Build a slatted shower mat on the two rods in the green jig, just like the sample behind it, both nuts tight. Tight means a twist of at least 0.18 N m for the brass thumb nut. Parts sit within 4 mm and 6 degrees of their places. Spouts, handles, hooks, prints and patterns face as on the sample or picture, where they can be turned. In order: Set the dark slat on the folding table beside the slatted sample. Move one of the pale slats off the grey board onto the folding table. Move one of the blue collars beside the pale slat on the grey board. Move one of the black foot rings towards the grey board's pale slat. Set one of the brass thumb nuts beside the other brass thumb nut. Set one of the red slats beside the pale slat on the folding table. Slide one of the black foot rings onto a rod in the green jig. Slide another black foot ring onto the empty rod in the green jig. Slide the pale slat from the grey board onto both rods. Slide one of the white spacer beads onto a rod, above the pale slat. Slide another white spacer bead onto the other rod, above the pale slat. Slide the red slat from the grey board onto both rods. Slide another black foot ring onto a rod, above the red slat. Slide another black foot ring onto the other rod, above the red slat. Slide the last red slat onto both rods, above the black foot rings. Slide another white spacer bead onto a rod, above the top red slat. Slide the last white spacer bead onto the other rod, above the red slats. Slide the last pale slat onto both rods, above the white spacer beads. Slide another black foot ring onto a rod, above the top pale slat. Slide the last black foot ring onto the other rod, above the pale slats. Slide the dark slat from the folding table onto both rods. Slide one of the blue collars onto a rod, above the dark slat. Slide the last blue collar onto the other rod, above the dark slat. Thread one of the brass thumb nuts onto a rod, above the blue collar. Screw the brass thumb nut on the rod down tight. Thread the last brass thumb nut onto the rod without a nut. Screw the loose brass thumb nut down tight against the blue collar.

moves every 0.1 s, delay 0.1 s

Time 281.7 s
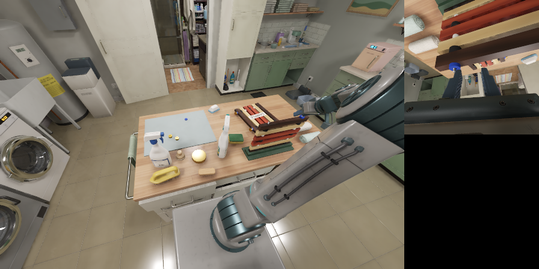C547 R624609386501581559400501500034e569529291 E486548

R453486521498500500500
R452486521498500500500
R451487521498500500500
R451489521498499500500
R452491521497499500500
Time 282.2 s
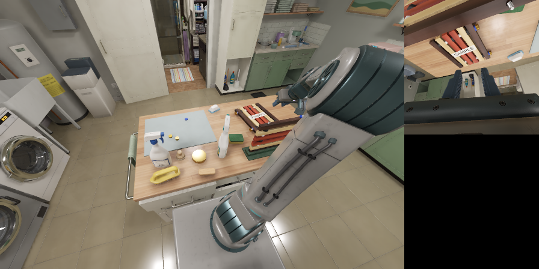C547 R596601397501583555400501500034e555523294 E486548

R451492521
R450495522498500501500
R450497521497500501500
R451501521497500500500
R451505522497500500500
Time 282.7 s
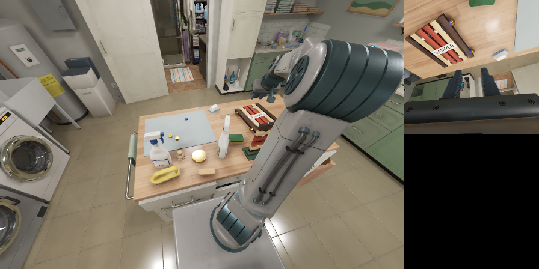C547 R570598409500586551400500500034e546522298 E486548

R452510521
R453515521498500500500
R454520520498500500500
R455523519497499500500e496509526
R456526519e495511528
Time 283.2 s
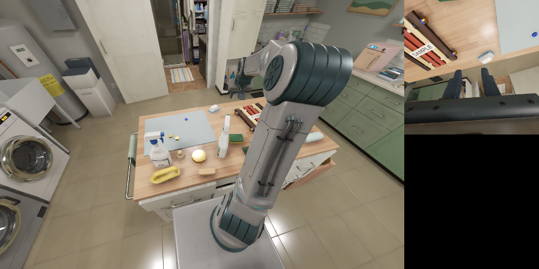C547 R544606420500588547400501500034e542525308 E486548

R458528518498500500500
R458530518498500500500
R459531517498500500500
R460531517498500500500
R460532517498500500500
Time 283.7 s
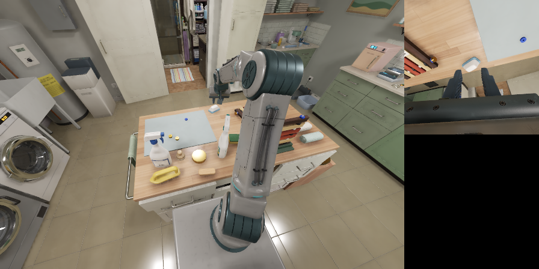C547 R522621430500590544400501499034e536532324 E486548

R460532517
R460532517498499500500
R460532517498499500500
R460532517498500500500
R460532517498500500500
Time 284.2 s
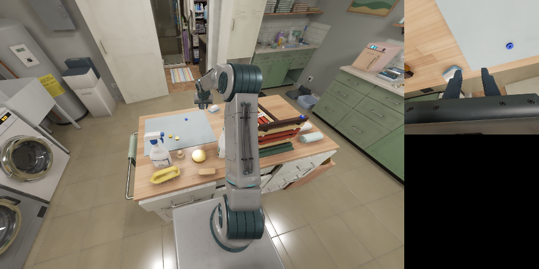C547 R501639439500592540400501498034e525544340 E486548

R460532517498500500500
R460532517498500500500
R460531517498500500500
R462530516
R466528514499500500500
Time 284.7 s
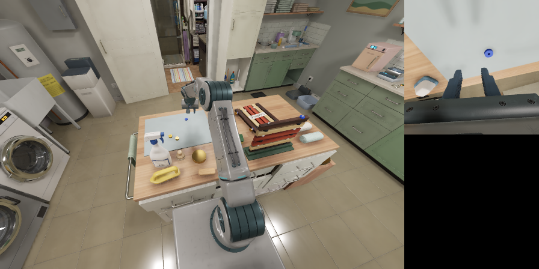C547 R479655449500593536400501498034e511562353 E486548

R475520511
R483513508499500501500
R492506503
R498502501
hold
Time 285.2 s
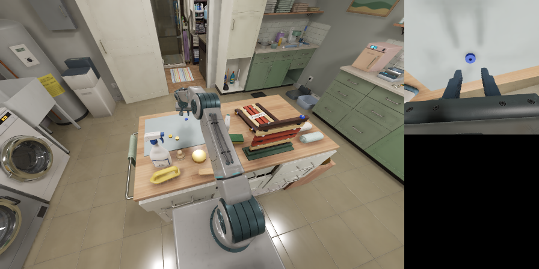C547 R469664453500594534400500499034e503576359 E486548

hold
hold
hold
R500508501
R500517502
R500522503
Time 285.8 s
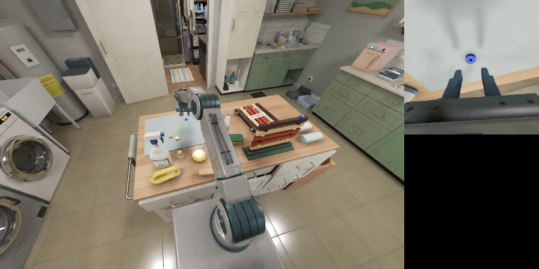C547 R469666453499594534400500499034e503577359 E486548

R500521503
R500518502
R500514502
R500508501
hold
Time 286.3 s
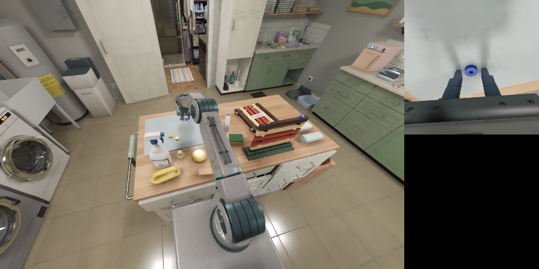C547 R469675455499594534400500499034e502584361 E486548

hold
R500500500500499500478
R500500500
hold
hold
R500498500
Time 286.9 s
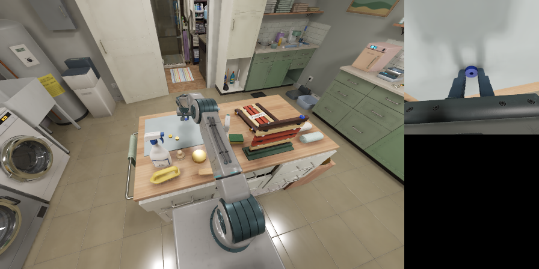C547 R469676455499594535400500498021e502584361 E486548

R500487500500501500500
R502475499500502499500e504486496
R511465492500504499500
R523461485500506499500
R533462479501506499500
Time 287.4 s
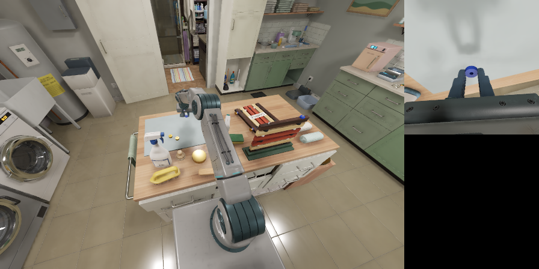C547 R471667453501594535400501501021e504578359 E486548

R538466475500506499500
R540469473500506499500
R541470473500506499500
R541470472500507499500
R541470472500507499500
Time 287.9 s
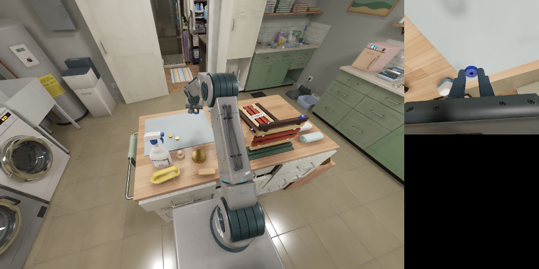C547 R490648440506593536401502512021e513553347 E486548

R541469473500506499500
R541469473500506499500
R541470473500507499500
R540470473500507499500
R540469473500506499500
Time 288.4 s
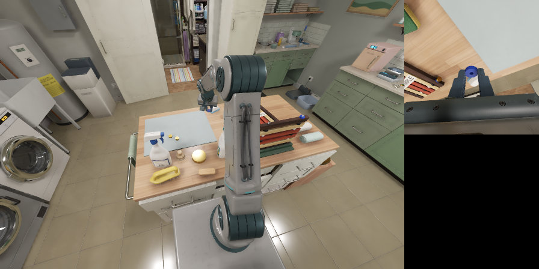C547 R514631424512593536403503525021e522536330 E486548

R541469473500506499500
R541470473500506499500
R540470473500507499500
R540471472500507499500
R542472472500506499500
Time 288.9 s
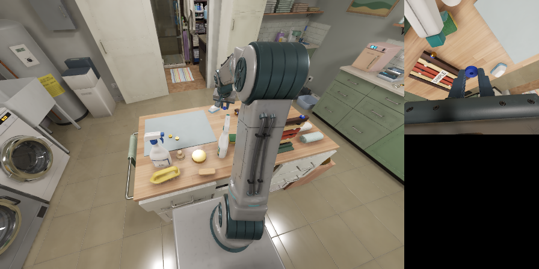C547 R536614409518592535407504537021e529525311 E486548

R544476471500506499500
R545480470500507499500
R545486469500507499500
R546491468500507499500
R548496468501507499500
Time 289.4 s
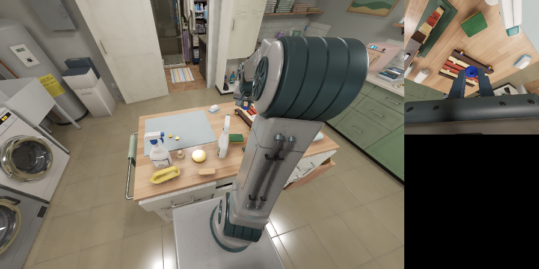C547 R559604393523592533412505547021e531520294 E486548

R548499469501506499500
R545503470500506499500
R539506473500505499500
R527511482500504499500
R514514491
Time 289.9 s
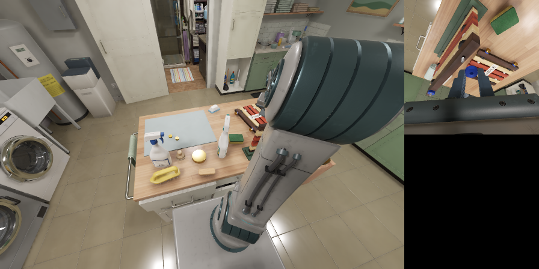C547 R582605377527591531418506556021e533518286 E486548

R505511497
hold
hold
hold
hold
R499502500
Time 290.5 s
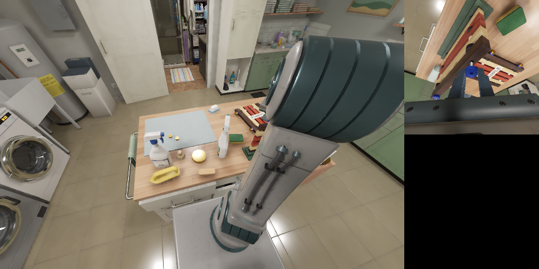C547 R585609376528591531418506557021e533519286 E486548

R499504500
R500505500
R500505500
R500505500
R500505500
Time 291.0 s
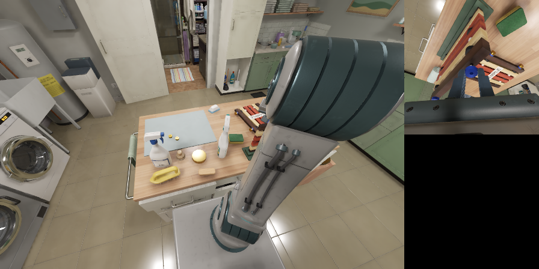C547 R584611376528591531418506557021e534519287 E486548

R499505500
R499504500
R499505500
R499506500500500501500
R500505500499500506500
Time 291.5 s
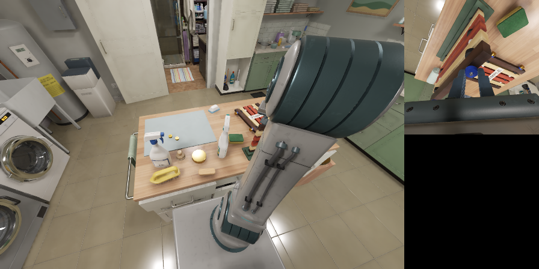C547 R584613376528591531418506557021e534519288 E486548

R500503499497500510500
R500501500498500507500
hold
hold
R500500500500500500516
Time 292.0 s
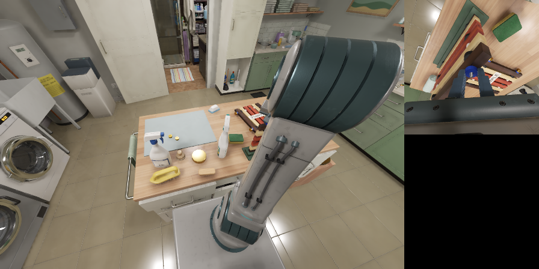C547 R584614376520594528418500557021e536519291 E486548

hold
hold
hold
R500498500
R500489500
R498479501
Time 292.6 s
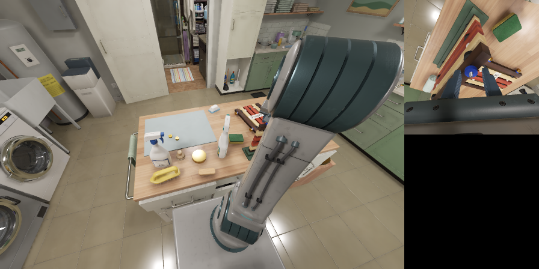C547 R584614376519594528418500557037e536519291 E486548

R488480509499496500500
R475488518498492500500
R465501526497489500500
R460511529496488500500
R457516531496487500500
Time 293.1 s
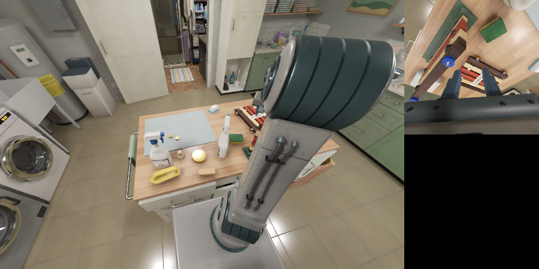C547 R573608384516595527412502547037e534519291 E486548

R457516531497487500500
R456514529497487499500
R454512526497487499500
R452510524497487500500e498508523
R450508521496486500500
